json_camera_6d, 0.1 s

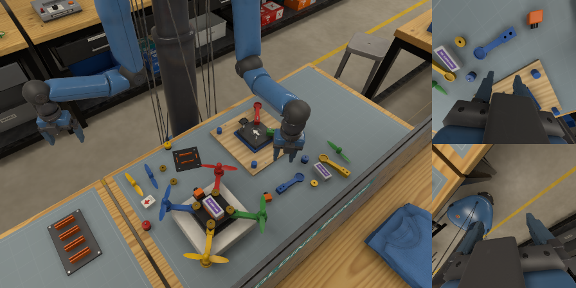R -542 -18 1049, 0 62 78, -99 10 -8, 94. L 238 45 1021, 0 62 78, -99 -9 7, 44. Base. Camera 1720, 0 -62 -78
{"right": {"position": [-0.542, -0.018, 1.049], "rotation": [0.129, 0.777, -0.617, -0.992, 0.102, -0.079], "gripper": 0.094}, "left": {"position": [0.238, 0.045, 1.021], "rotation": [-0.117, 0.779, -0.616, -0.993, -0.090, 0.075], "gripper": 0.044}, "base": [0.000, 0.000, 0.000]}

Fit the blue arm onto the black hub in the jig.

{"right": {"position": [-0.542, -0.018, 1.049], "rotation": [0.129, 0.776, -0.617, -0.992, 0.102, -0.079], "gripper": 0.094}, "left": {"position": [0.234, 0.068, 1.002], "rotation": [-0.410, 0.716, -0.565, -0.912, -0.320, 0.257], "gripper": 0.044}, "base": [0.000, 0.000, 0.000]}
